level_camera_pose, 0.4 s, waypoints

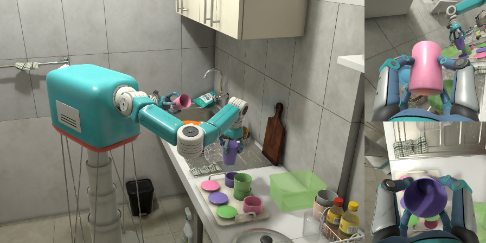R 207 728 1419, -6 97 24, 84 18 -52, 66, tips 0 -39 123, 39 0 123, 0 40 123, -39 0 123. L -22 679 1846, 82 -18 -54, -57 -25 -78, 62, tips 0 39 122, 35 0 122, 0 -36 123, -38 0 123. Base. Camera 921, 0 39 92, 100 0 0
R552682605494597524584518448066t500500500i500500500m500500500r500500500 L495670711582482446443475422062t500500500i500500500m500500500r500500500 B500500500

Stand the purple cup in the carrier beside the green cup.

R555687598495597522584516448051t500512498i480503496m500479495r520503494 L495670711582482446443475422046t499490498i490497498m493518495r520497494
